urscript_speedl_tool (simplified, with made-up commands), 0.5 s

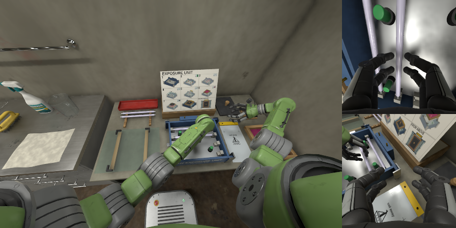R 409 601 489, -69 64 33, 43 0 90, 62, tips 18 -39 146, 18 39 147, -18 39 147, -18 -39 147. L 162 717 385, -2 97 25, 8 26 -96, 21, tips 19 19 147, 18 -18 146, -18 -18 146, -18 18 147. Base. Camera 772, 0 78 63, 100 0 0

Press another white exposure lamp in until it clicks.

right: speedl(in_tool([0.000, 0.000, 0.000, 0.00, 0.00, 0.00]), a=5)
right: rq_move(129)
right: set_thumb([0.000, 0.000, 0.000])
right: set_index([0.000, 0.000, 0.000])
right: set_middle([0.000, 0.000, 0.000])
right: set_ring([0.000, 0.000, 0.000])
left: speedl(in_tool([0.000, -0.001, 0.021, 0.00, 0.00, 0.00]), a=5)
left: rq_move(229)
left: set_thumb([0.000, -0.009, -0.004])
left: set_index([0.000, 0.011, -0.004])
left: set_middle([0.000, 0.010, -0.004])
left: set_ring([0.000, -0.013, -0.003])
set_base([0.000, 0.000, 0.000])
